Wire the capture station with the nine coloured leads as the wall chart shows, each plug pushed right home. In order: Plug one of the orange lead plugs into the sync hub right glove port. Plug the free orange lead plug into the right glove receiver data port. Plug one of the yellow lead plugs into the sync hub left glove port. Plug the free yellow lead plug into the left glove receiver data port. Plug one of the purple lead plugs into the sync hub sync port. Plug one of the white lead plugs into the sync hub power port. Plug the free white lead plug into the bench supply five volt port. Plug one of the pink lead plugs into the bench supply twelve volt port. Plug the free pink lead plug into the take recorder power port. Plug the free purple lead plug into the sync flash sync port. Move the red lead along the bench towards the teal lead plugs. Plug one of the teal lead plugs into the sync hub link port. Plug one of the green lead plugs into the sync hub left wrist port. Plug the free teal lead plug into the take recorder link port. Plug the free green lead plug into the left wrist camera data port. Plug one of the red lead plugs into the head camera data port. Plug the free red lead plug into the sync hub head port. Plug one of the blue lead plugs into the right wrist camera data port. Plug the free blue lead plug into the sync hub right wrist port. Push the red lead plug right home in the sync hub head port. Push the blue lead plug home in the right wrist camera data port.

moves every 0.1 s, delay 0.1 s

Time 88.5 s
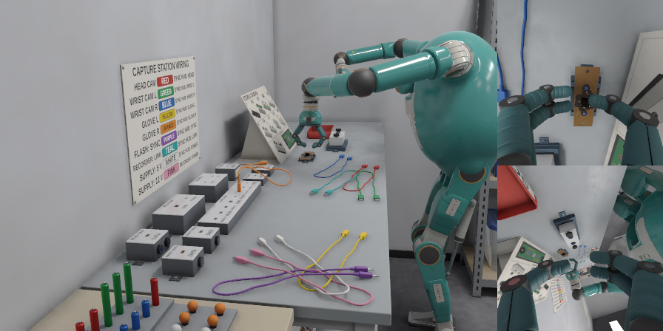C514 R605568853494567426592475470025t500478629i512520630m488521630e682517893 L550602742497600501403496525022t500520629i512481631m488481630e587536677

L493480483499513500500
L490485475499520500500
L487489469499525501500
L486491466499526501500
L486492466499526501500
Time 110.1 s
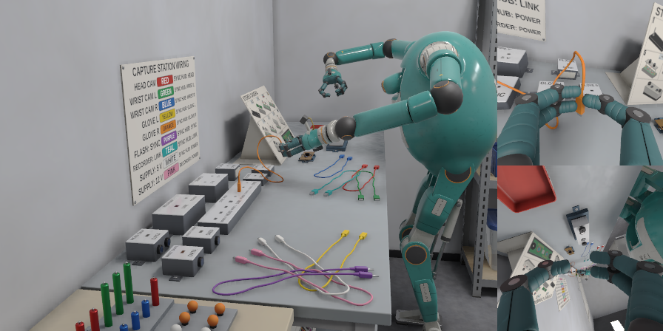C514 R592567855494567426592475470025t500478629i512520630m488521630e670517895 L518589678415530543541486590003t500512629i512493632m488489631e628546624

L478509544499491516500e474542529
L477511536499492515500t500481486i500518488m500517489
L478516525499493513500t500483488i500516489m500515490
L482521516499495510500t500483489i500516490m500515491
L487516508500496507500t500484489i500515490
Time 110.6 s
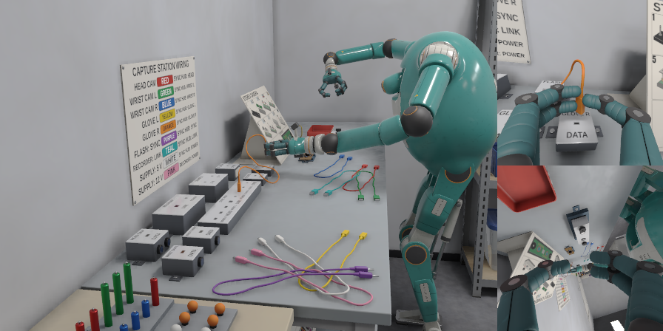C514 R592568855494567426592475470025t500478629i512520630m488521630e670517895 L505596697405505530530498595003t500512630i512493632m488489631e619571642

L492510503500498504500m500514491
L497505500500499502500
hold
L500501500
hold
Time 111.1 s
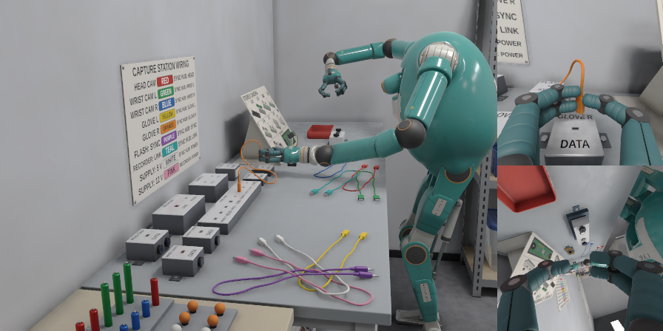C514 R592567855494567426592475470025t500478629i512520630m488521630e670517895 L502599698404500527527500596003t500512630i512493632m488489632e618575646

L500500500500499500500
L500499500500496500500
L501499500500492500500
L502500500500487500500
L502501500500484499500
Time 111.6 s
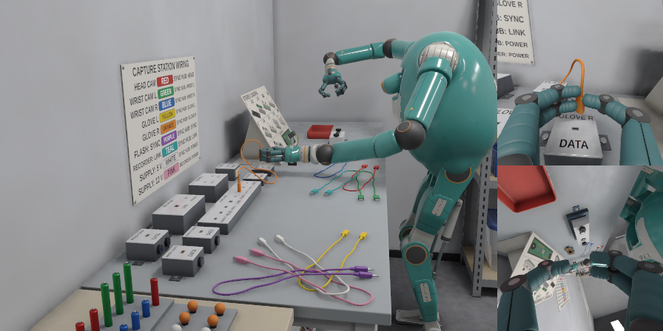C514 R592568855494567426592475470025t500478629i512520630m488521630e670517895 L502599698401500515515500599003t500512630i512493632m488489632e618578649

L501500500500483499500
L501500499500482500500e493510519
L502500500500482500500e489507520
L502501500500482500500e486504521
L501500500500482500500e485503523
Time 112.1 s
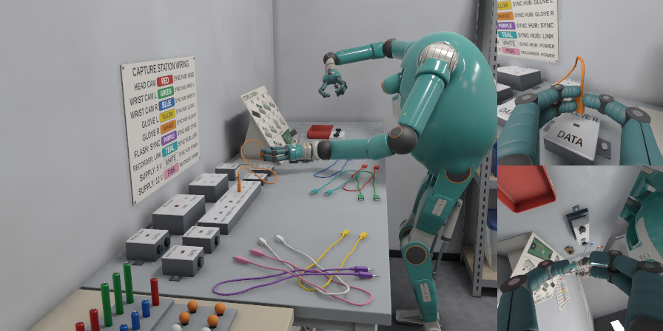C514 R592567855494567426592475470025t500478629i512520630m488521630e670517895 L503600697402500482482500598003t500512630i512493632m488489632e613582659

L501500500500483499500e485502522
L501501500500487499500
L500500500500492500500e492500512
L500499500
L500500500500499500500
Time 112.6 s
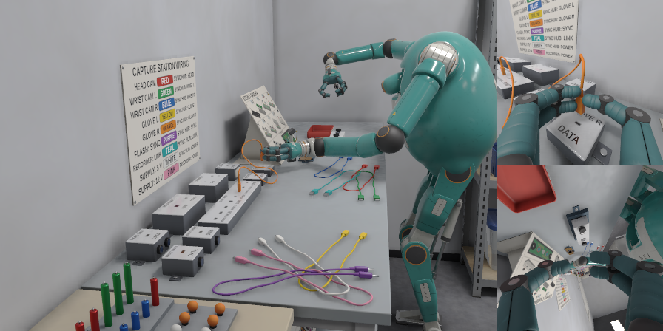C514 R592567855494567426592475470025t500478629i512520630m488521630e670517895 L504599696407500462462501593003t500512630i512493632m488489632e608582667

hold
hold
hold
L500502499501501497500
L501504499501502495500e499495492
L501506499501502496500e497493492
